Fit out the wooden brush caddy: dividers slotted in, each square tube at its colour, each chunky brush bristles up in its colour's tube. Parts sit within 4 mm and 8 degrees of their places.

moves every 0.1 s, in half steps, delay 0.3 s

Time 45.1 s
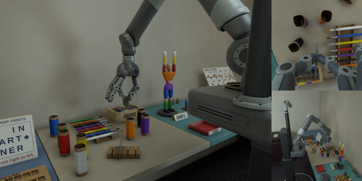C511 R487554491496600497410495458000t500488675i530598675m500509677r470595676e544422436

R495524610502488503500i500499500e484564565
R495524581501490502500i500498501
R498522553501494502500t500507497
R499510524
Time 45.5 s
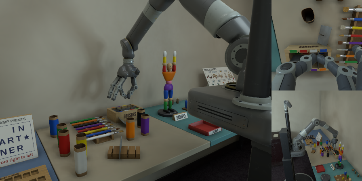C511 R486559518495600496416494446000t500490675i530596676m500508677r470595676e540435453

R500502507t500505498i500496501m500492497r500496502
Rt500499500i500498500m500499500r500498501
Ri500506497r500506497
Rt500495501i500501499m500505501r500502499
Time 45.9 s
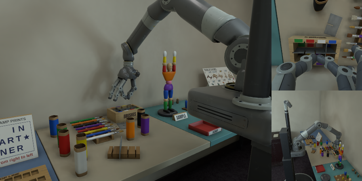C511 R485563529494600495418493443000t500490675i530595677m500508677r470595676e539444462

Ri500495502r500495502
Rt500498501m500505501r500493503
Ri500493503r500493503
Ri500493503r500493503
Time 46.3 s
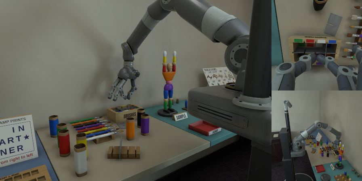C511 R485563528494600496418493443001t500486675i530595676m500510678r470596676e539444462

Ri500493502r500493503
Ri500493502r500493502
Ri500493502r500493502
Ri500493502r500493502
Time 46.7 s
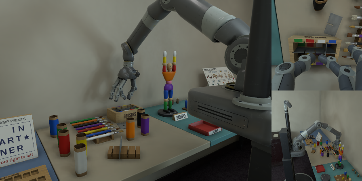C511 R485563528494600496418493443006t500485676i530586680m500514678r470587680e539444462

Ri500493502r500493502
Ri500493502r500493502
Ri500493502r500493502
Ri500493501r500493502
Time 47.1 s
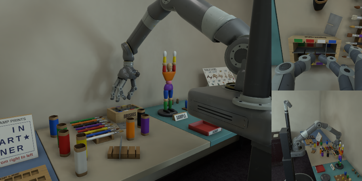C511 R485563528494600496418493443006t500485676i530577682m500514678r470578682e539444462

R501498502i500493501r500493501 B499500501
Ri500493501r500493501 B492500501
Ri500493501r500493501 B478500500
R502498496i500493501r500493501 B463500499
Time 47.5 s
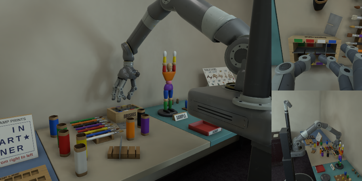C511 R485563528494600496418493443006t500485676i530570684m500514678r470571684e539444462

Ri500493501r500493501 B452500499
Ri500493501r500493501 B446500500
Ri500493501r500493501 B446500500
Ri500493500r500493500 B451500500
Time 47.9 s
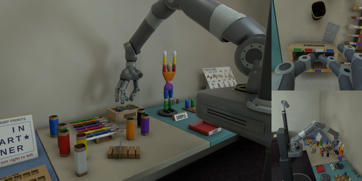C511 R491563518494600496418493443006t500485676i530561685m500514678r470561686e543444454

Ri500493500r500493500 B460500499
Ri500493500r500493500 B473500499
Ri500493500r500493500 B488500500
Ri500493500r500493500
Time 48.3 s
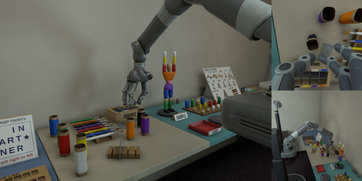C511 R501563497494600496418493443006t500485676i530552686m500514678r470553686e554444433

Ri500493500r500493500
Ri500493500r500493500
Ri500493499r500493500
Ri500493499r500493499
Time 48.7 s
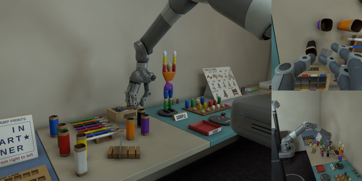C511 R503563494494600496418493443006t500485676i530544686m500514678r470545686e557444427

Ri500493499r500493499
Ri500493499r500493499
Ri500493499r500493499
Ri500493499r500493499
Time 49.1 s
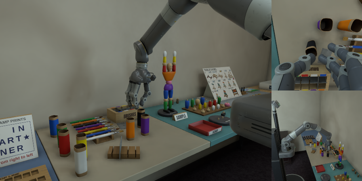C511 R503563493494600496418493443006t500485676i530536685m500514678r470536686e557444427

R500500500500502500500i500493499r500493499
R498500501500512500500i500493499r500494499
R496498500499526498500t500501499i500494499r500496499
R492498503499544498500i500496499r500497499
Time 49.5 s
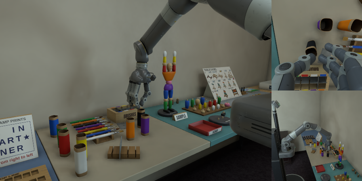C511 R503563493494600496418493443005t500485676i530529684m500514678r470529685e557444427

R488498503501560497500r500498499
R486498504500568496500i500499499r500498499
R486498504500572496500t500499501i500499499r500498499
R487498506501572497500i500499499r500498499
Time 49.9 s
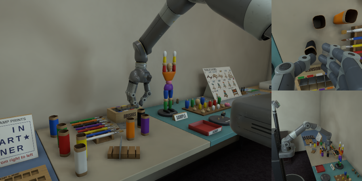C511 R502563494494600497406494467005t500486675i530521683m500514678r470523684e555444426

R488498503499572498500i500498499r500498499
R486496504499574498500i500498499r500498499
R485496507500574496500i500498499r500498499
R486498504500572496500i500498499r500498499e465522482
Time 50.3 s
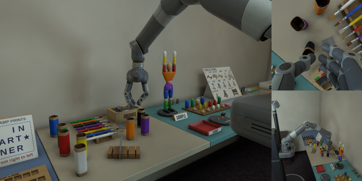C511 R499562495496600499402496521005t500485676i530520681m500514678r470521682e549446422

R486500504501572497500i500498499r500498499
R486500504501574497500i500498499
R487500506499574498500r500498499
R484502508499572498500i500499499
